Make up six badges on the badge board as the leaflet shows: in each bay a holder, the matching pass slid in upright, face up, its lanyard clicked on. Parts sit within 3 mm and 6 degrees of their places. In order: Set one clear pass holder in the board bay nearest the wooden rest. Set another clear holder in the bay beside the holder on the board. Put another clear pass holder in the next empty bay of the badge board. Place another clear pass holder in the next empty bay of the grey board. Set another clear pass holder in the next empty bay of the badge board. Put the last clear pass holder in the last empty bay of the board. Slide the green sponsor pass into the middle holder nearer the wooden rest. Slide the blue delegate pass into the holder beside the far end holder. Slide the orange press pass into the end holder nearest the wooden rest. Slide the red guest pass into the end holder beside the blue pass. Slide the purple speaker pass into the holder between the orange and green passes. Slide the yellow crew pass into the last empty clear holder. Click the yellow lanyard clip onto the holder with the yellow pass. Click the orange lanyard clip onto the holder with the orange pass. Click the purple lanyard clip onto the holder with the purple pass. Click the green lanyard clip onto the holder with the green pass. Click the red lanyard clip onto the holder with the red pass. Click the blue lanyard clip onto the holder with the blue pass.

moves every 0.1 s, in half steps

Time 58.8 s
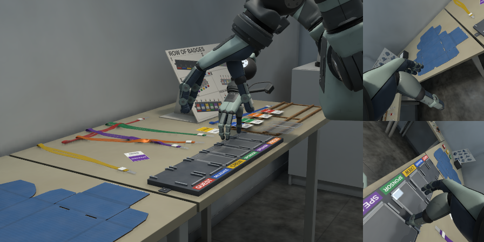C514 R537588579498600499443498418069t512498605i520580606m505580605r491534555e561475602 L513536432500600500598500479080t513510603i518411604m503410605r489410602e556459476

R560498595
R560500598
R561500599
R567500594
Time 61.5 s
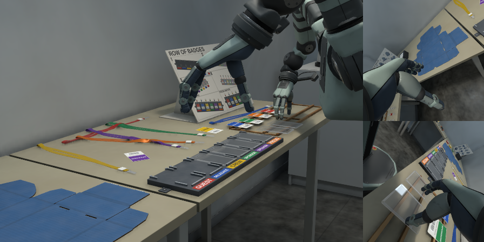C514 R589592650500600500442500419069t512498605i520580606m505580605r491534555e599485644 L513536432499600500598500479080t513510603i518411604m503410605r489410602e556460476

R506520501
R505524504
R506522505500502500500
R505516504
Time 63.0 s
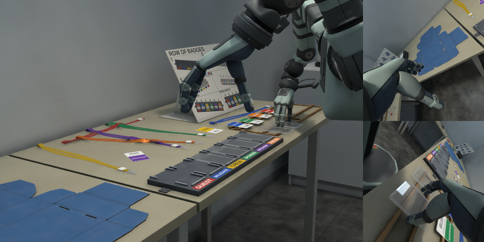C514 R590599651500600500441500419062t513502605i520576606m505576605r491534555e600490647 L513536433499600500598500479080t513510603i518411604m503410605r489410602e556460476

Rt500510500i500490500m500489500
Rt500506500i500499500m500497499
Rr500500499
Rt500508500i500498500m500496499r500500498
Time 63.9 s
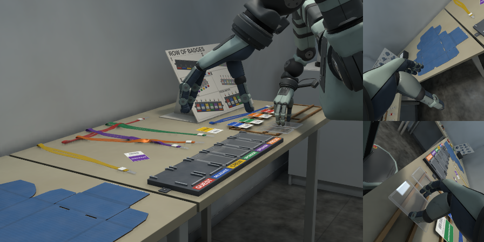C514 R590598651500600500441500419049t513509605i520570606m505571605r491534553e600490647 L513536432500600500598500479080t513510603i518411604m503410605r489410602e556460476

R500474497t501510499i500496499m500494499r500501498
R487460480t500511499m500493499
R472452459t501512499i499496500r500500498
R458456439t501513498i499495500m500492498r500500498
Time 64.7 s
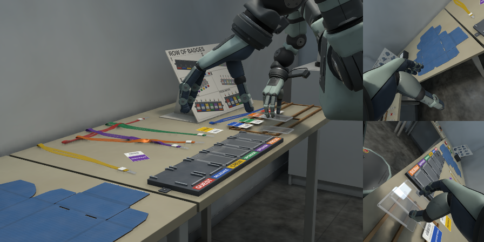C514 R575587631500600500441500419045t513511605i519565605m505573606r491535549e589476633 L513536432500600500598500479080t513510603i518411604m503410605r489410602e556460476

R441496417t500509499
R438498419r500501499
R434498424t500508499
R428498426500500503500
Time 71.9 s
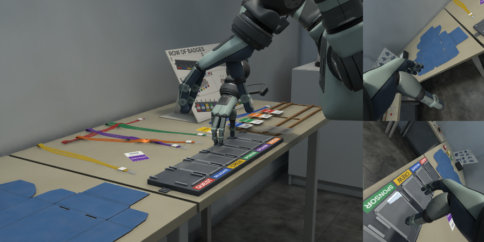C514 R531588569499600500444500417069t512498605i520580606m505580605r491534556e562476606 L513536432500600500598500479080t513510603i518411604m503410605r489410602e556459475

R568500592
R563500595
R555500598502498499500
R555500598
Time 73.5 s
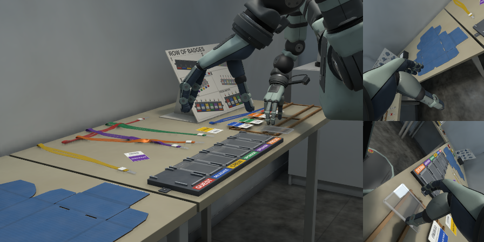C514 R578592633500600500446500416069t512498605i520580606m505580605r491534556e595480638 L514536433499600500598500479080t513510603i518411604m503410605r489410602e556460476

R500498497
R500500497
R502508499
R503518500
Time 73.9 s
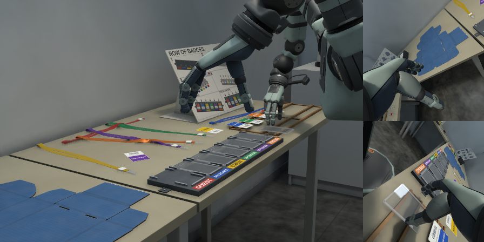C514 R578593633500600501446501416069t512498605i520580606m505580605r491534556e595480639 L513536432500600500598500479080t513510603i518411604m503410605r489410602e556460476

R502522503
R504522505
R502516503
R503512500
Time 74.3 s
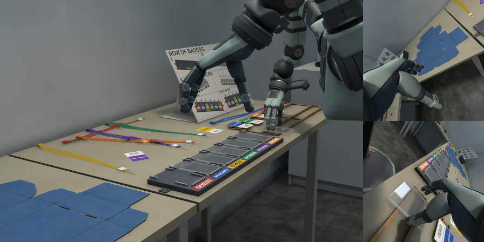C514 R578598634500600500446501416069t512498605i520580606m505580605r491534556e595484642 L513536433500600500598500479080t513510603i518411604m503410605r489410602e556460476

hold
R502502499
hold
R502500499
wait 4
R500500497
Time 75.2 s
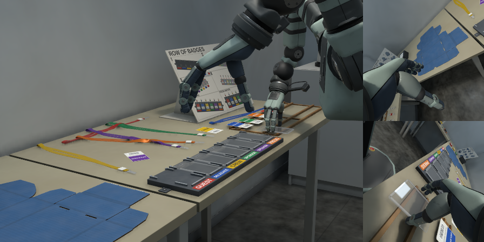C514 R578599634500600501446501416069t512498605i520580606m505580605r491534556e594485642 L513536432499600500598500479080t513510603i518411604m503410605r489410602e556460476

hold
R500498497
hold
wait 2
Rt500502500i500497500m500497500
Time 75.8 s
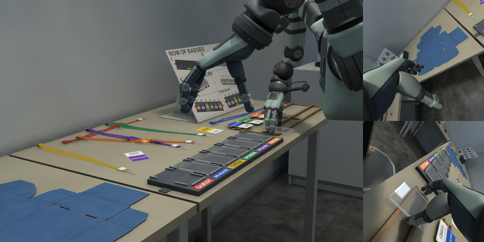C514 R578599633500600501446501416069t512498605i520580606m505580605r491534556e594485642 L513536432500600500598500479080t513510603i518411604m503410605r489410602e556460476

Rt500505500i500494500m500493500
Rt500508500i500491500m500490500
Rt500510500i500489500m500489500
Rt500503500i500489500
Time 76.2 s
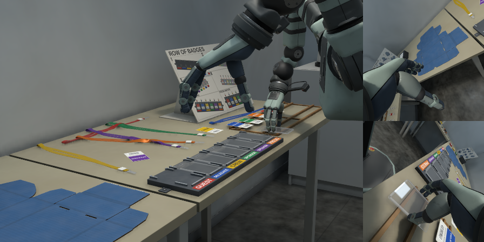C514 R578598633500600500446500416053t513505605i520571606m505571606r491534556e594485642 L513536432499600500598500479080t513510603i518411604m503410605r489410602e556460476

Rt500505500i499499500m500498499r500500499
R503502500t500508500i499497500m500495499r500500498
Rt500510499i499498499m500495499
Rt501510499i500496499r500500498
Rt501511499m500493499
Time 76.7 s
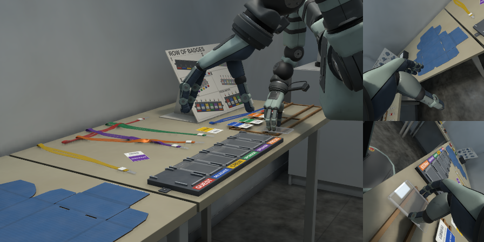C514 R578598633500600500446500416048t512507605i520567605m505569605r491534553e594485642 L513536432499600500598500479080t513510603i518411604m503410605r489410602e556460476

Rt501513499i500495500r500501498
R502494499t501514499m500492499
R503482500t501515499i499494500r500501498
R494466489t501516498m500491498
R480454470t501518498i499493499r500500498
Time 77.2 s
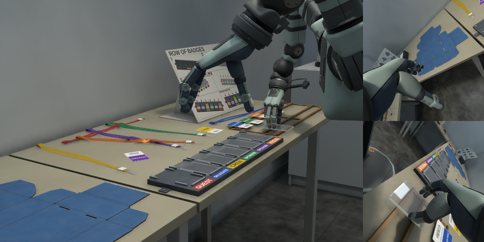C514 R578595633500600500446500416048t512507605i520567605m505569605r491535551e594481640 L513536433500600499598500479080t513510603i518411604m503410605r489410602e556460476

R465452449t501519498i499492499m500490498r500500498
R452462431t501517498i500493499m500491498
R443474423t502515498i500494499r500501498
R438486424t502514499r500501498
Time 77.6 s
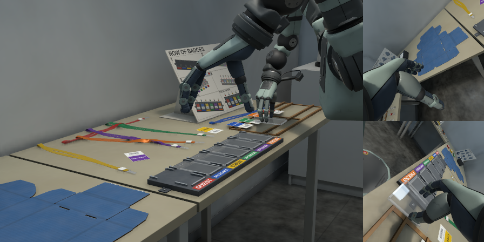C514 R568587620500600501446501416048t511508605i520567605m505569605r491535549e590473631 L513536432499600500598500479080t513510603i518411604m503410605r489410602e556460476

R434492424501500502500i499495500m500492499
R431496424t502513499
R430498422
R432498418500502503500
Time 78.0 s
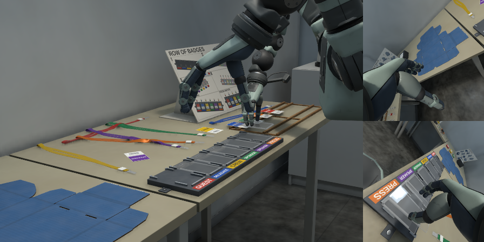C514 R553586604500600502446501416048t512508605i520567606m505569606r491536547e580472624 L513536432499600500598500479080t513510603i518411604m503410605r489410602e556460476

R439498414t501512499m500493498
R448498409i500496499
R451498407
R451500410501500502500
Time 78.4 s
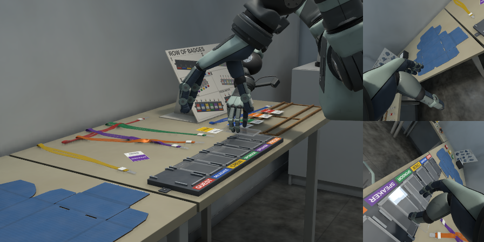C514 R541586584500600501445501416048t512508605i520567605m506570605r491536547e569473613 L513536432499600500598500479080t513510603i518411604m503410605r489410602e556459476

R450500412
R444498414500502503500
R441498417500502503500
R441498417
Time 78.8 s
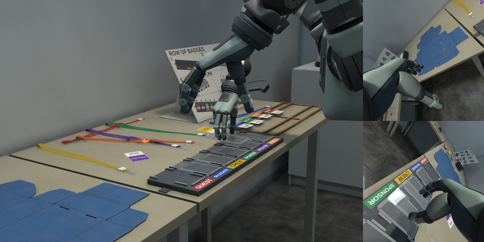C514 R529586566499600502445501417048t512508605i520567605m506570605r491536547e561473597 L513536432500600500598500479080t513510603i518411604m503410605r489410602e556459476

R441500417501500502500
R441498417
R439498418500500503500
R440500420
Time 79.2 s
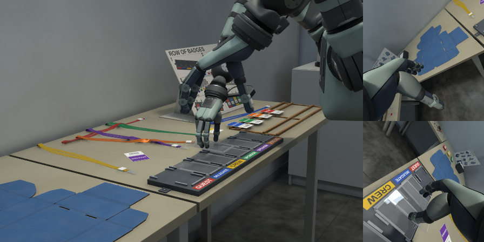C514 R516586548498600503445501417048t512508605i520567605m506570605r491536547e556476583 L513536432500600500598500479080t513510603i518411604m503410605r489410602e556459476

R440502420e477530465
R442502418501502502500e471538481
R443506420e465548493
R444514422500500503500e463558490
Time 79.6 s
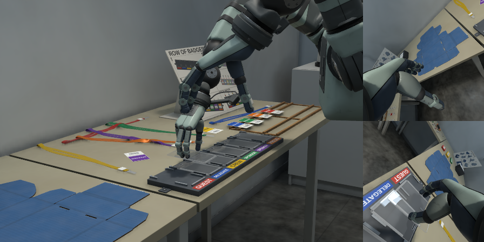C514 R503587530498600503444501417048t512508605i520567605m506570605r491536547e551484578 L513536432499600500598500479080t513510603i518411604m503410605r489410602e556459476

R452524436e464562489
R467532455e468560491
R484528475e479544495
R496514491e489524498
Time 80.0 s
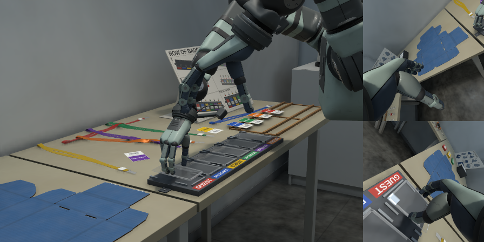C514 R495593519498600503444501417048t512508605i520567605m506570605r491536547e544496576 L513536432500600500598500479080t513510603i518411604m503410605r489410602e556459476

Re497506500
hold
hold
hold
hold
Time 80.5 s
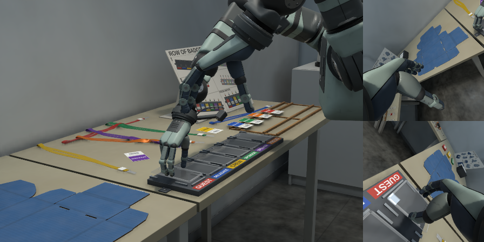C514 R495594519497600503444501417048t512508605i520567605m506570605r491536547e544496576 L513536432500600500598500479080t513510603i518411604m503410605r489410602e556459476

R501498504
hold
R502498503
hold
hold
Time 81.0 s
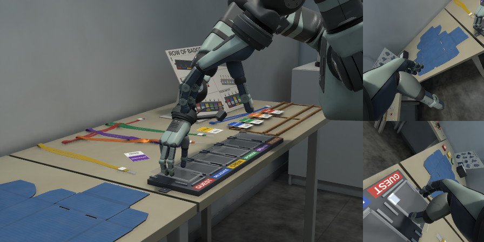C514 R495593519497600503444501417048t512508605i520567605m506570605r491536547e544496576 L513536432500600500598500479080t513510603i518411604m503410605r489410602e556459476

R505500504494504505500
R508502507488506507500
R508506507489504506500
R504508505
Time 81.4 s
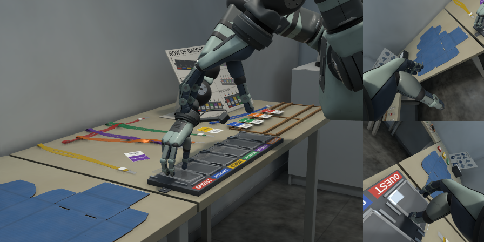C514 R495595520493600497442493419048t512508605i520567605m506570605r491536547e544497579 L513536432500600500598500479080t513510603i518411604m503410605r489410602e556459476

R504506502
hold
R504502499506500498500
R503504498511500494500
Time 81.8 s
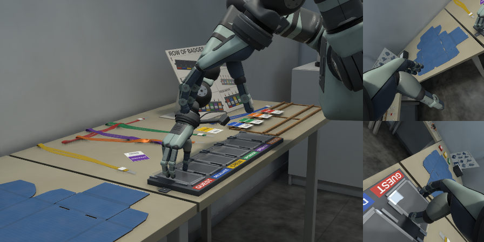C514 R495596520495600499442496419048t512508605i520567605m506570605r491536547e543497578 L513536432500600500598500479080t513510603i518411604m503410605r489410602e556459476

R503502498508500494500
R503500498
hold
hold
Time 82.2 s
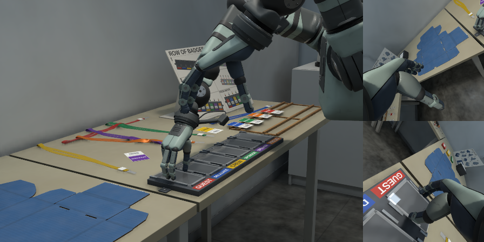C514 R496596520497600502442500419048t512508605i520567605m506570605r491536547e544497576 L513536432500600500598500479080t513510603i518411604m503410605r489410602e556459476

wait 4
R504498499
hold
hold
Rt502510500i500497500m500494499
Rt502502501i500503501m500501500r500499503
Rt501494500i500510500m500508500r500498507
R504498499t501491500i500512500m500510500r500499506
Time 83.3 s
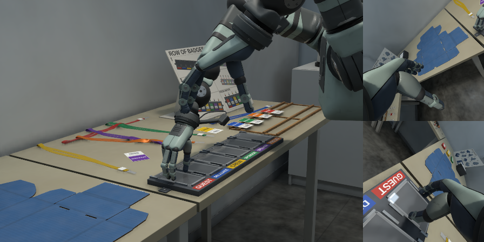C514 R496596519497600502442500418050t512508605i520570606m506571605r491535550e544497576 L513536432500600500598500479080t513510603i518411604m503410605r489410602e556459476

Rr500500505
Rr500500503
Ri500502500
Ri500501500
hold
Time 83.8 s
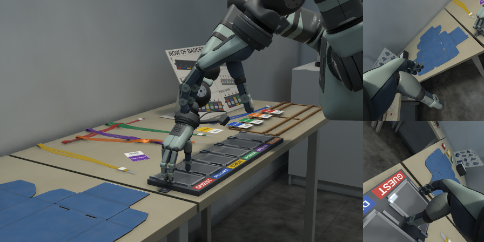C514 R496596519497600502442500419068t512499605i520580605m506580605r491534556e544497576 L513536432500600500598500479080t513510603i518411604m503410605r489410602e556459476

hold
hold
R511480522i500499500m500498500
R521462545t500504500i500495500m500495500
R531460572t500507500i500492500
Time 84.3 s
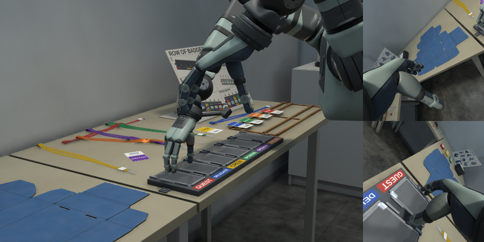C514 R498591525496600502442499419064t512500605i520577605m505577605r491534556e545493579 L513536432500600500598500479080t513510603i518411604m503410605r489410602e556459476

R541470592t500509500i500496500m500495500
R543480602t500503500i500496500m500495500
R546490605t500503500i500497500e527476584
R545496604499500498500t500503500i500498500m500498500r500500499
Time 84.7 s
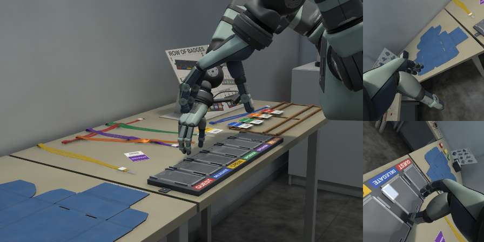C514 R507588546496600501442499419052t512506605i520572605m505571605r491534556e551485595 L513536432500600500598500479080t513510603i518411604m503410605r489410602e556459476

R545498604t501517499i499492500m500492499r500500498
R545498604499502498500t500500499i500499500m500499500r500499500
R546500605t500506499i500496499m500496499r500499500
R545500604t500493500i501503500m500503500r500500501
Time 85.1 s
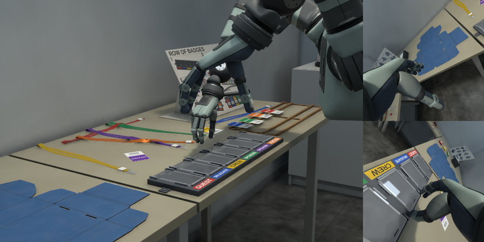C514 R516588569497600501441499419042t513513604i520568605m505568605r491533555e559482612 L513536432500600500598500479080t513510603i518411604m503410605r489410602e556459475

R545500604
R545500604
R543498602
R545498601500500497500
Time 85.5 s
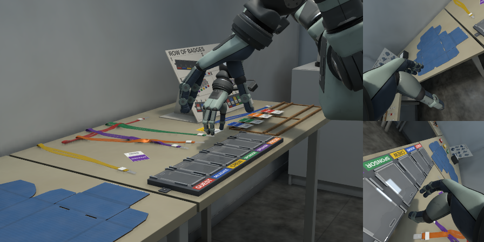C514 R525588591497600501441499419049t513509605i520570606m505570605r491534556e572481627 L513536432500600500598500479080t513510603i518411604m503410605r489410602e556459475

R543500602
R542500603499502498500
R543500602
R543498602
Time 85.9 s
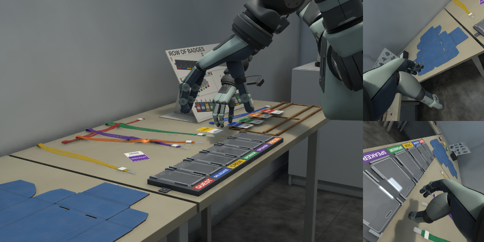C514 R534588613498600500440499420049t513509605i520570606m505570605r491534556e585482636 L513536432500600500598500479080t513510603i518411604m503410605r489410602e556459475

R543498602e553508528
R545500604
R545500604
R545500604500502497500
